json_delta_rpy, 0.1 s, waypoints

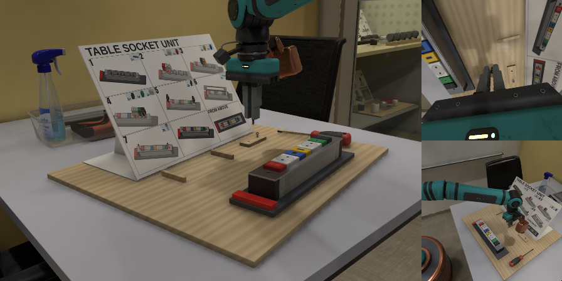R 853 28 117, 0 0 -100, 87 50 0, 8. Camera 61 414 335, 90 -32 -30, -35 -94 -3

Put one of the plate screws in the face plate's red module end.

{"arm": {"position": {"x": -84.3, "y": 31.4, "z": 0.0}, "rotation": {"roll": 0.2, "pitch": 0.4, "yaw": 0.0}, "grip": 0.00}}
